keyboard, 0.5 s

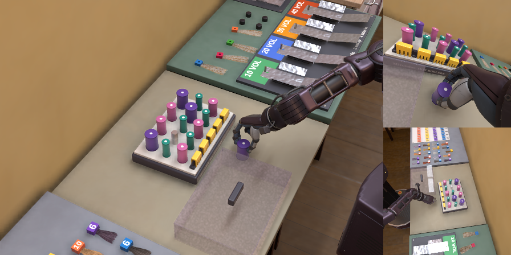R 139 1002 951, -20 97 -16, -63 0 78, 31, tips 13 17 105, 20 61 106, 5 61 105, -8 34 55, -18 33 50. Base. Camera 1049, 0 70 71, 100 1 0

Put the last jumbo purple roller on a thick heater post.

> a13 r47 w1 x17 thumb 0 7 -1 index -1 -5 -1 middle 0 -5 -1 ring 0 0 -4 little 1 0 -3
